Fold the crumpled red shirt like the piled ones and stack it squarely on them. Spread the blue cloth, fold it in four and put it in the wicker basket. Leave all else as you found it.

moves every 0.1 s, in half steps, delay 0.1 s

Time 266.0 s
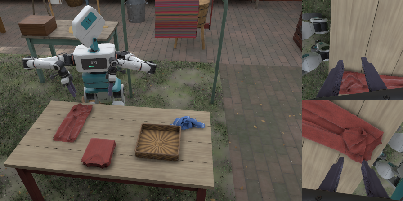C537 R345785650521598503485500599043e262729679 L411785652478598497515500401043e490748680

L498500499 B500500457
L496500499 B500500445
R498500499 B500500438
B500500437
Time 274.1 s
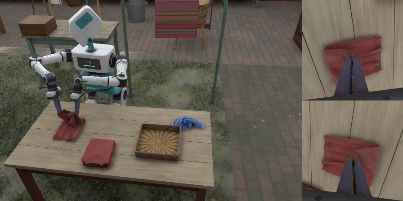C537 R322800609510597476515522596004e271735687 L355800603483596480487477403003e437750640

R492528445496508500500 L490526444496494500500
R492530449494508500500 L490530449496494500500
R491534451494506500500 L493534452495492502500
R493536454496506500500 L494536455495492502500
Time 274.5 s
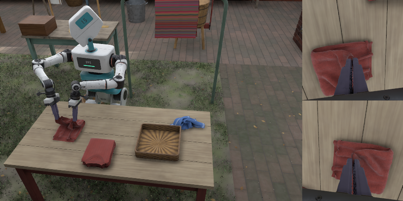C537 R320807598509596473520525595004e276739682 L353807592483596476492475404003e432753640

R493538458496506500500 L493538458496494500500
R493538463496506500500 L493538463496494500500
R493536465496506500500 L494538467496494500500
R496536468497506501500 L495536470497494501500
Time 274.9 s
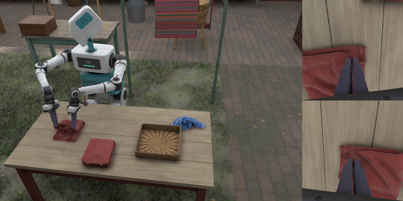C537 R319814590508595470524527593004e282745679 L352814585484595474496473404003e427757640

R498536473497506501500 L496534473497494501500
R496536477496506500500 L496536477497496501500
R496534479 L497534480496496500500
R498528484497504501500 L496528483496496500500
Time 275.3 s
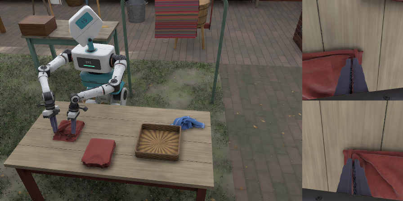C537 R318822585506595468527529592004e287750676 L351822580485595471499471404003e424760641

R499516491 L497516490
L500504496
hold
hold
hold
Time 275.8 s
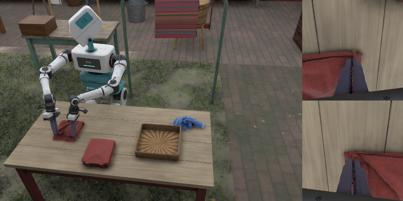C537 R318824584506594468528530591004e289751676 L351824578485594470500470405004e423761641

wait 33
R500502500 L502502501
R496506499 L504506500e505492498
R492510499500500500516 L509510499500500500516e509498499
L507506499
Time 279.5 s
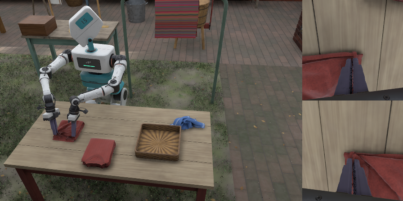C537 R317825584506594468528530591004e288752676 L352825578485594470500470405005e424761641

hold
hold
hold
hold
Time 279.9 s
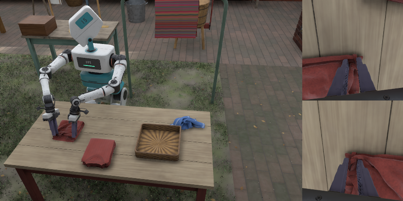C537 R317825584506594468528530591020e288752676 L352826578485594470500470405020e424761641

R501500498
R499498491 L499498491
R499496482500500500504 L497496481500500500505
R496494477 L496492477
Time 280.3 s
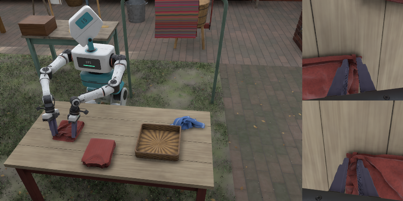C537 R316825582506594468528530591024e291753675 L352825576485594471500470405020e422761641

R496490477 L496488477
R498484473 L495484474
R496480473500500500505 L498480473500500500510
R496472483 L499472482
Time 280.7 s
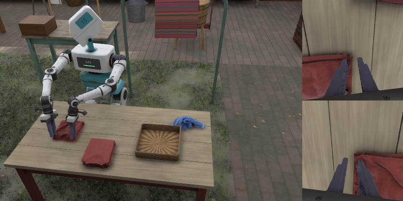C537 R316821576506595468528529592029e304754672 L351821570485595471500471404030e416759642

R496462494500500500507 L502464494500500500507
R491450507 L508452507
R490444520499500502507 L515444517500500500506
R490444530500500500500 L516442524
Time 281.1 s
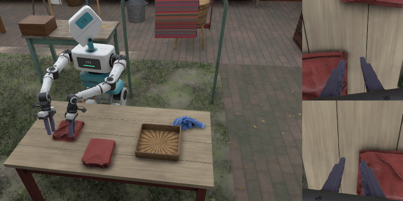C537 R314810578505595468528530591043e298748673 L353810572485594471500470404043e419754641

R497448535503498499506 L518448531504502500506
R499452540505494498500 L519454538506506500500
R498458547508492497505 L517458543508508501506
R497460555509492495500 L519460549508508501500e539476499
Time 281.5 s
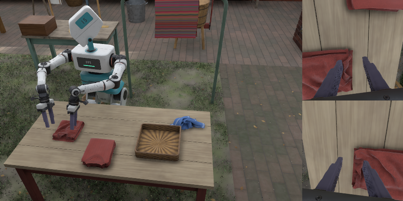C537 R313801586508595471525526593054e286740678 L356801580483595475497474404055e428751640

R498462559508492497506 L519462555508508501506
R498466564508492497500 L520468562508508501500
R499472566508492497505 L521472566509508499505
R498474570508492497500 L520472568509506499500
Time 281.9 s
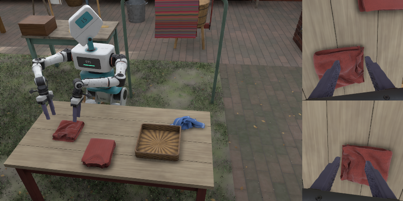C537 R313793600512596476520521596065e274735685 L361793593482596481491479403066e437748640

R498476575508492497505 L519476570508506501504
R500482575508494497500 L520482573508508501500
R500486571508494497500 L521486571508508501500e534492507
R500492548e478496523 L513492548506504500500
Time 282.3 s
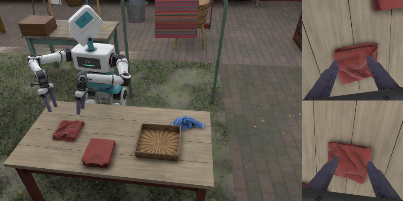C537 R313789618515597482515516598070e264733693 L366789610480597487486484402070e446747642

R499496519e494490509
L499500502
L500502500
hold
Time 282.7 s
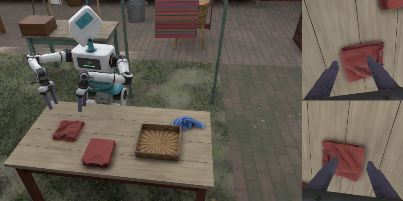C537 R313788619515597482515515598070e263732694 L366788611480597488486485402070e447746642

hold
R509524506500500500496 L491524507498500499497
R517550511499500502492 L481548516498500499493
R521562513497500503500 L477562521496500499500
R521562513497500503491 L477562521496500499489
